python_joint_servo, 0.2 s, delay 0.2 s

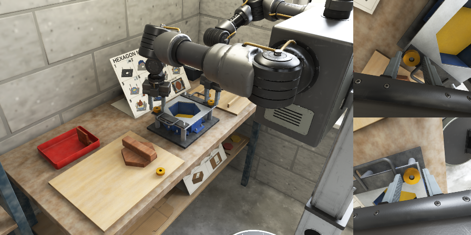R joints 91 16 -116 102 -65 -4 85, 479 -128 118, 0 0 -100, -100 0 0, 43. L joints 88 0 -116 56 -67 12 -91, 615 83 119, 0 0 -100, -87 -50 0, 43. Torso joints 864. Camera -144 808 786, 55 -62 -57, -74 -67 1
right.servo_j([1.593, 0.275, -2.020, 1.783, -1.129, -0.070, 1.488])
right.gripper.move(0.043)
left.servo_j([1.541, 0.000, -2.023, 0.986, -1.170, 0.215, -1.584])
left.gripper.move(0.043)
torso.move(0.864)

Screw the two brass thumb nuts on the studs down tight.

right.servo_j([1.654, 0.242, -2.125, 1.793, -1.029, -0.030, 0.621])
left.servo_j([1.499, 0.011, -1.911, 0.946, -1.251, 0.136, -0.753])
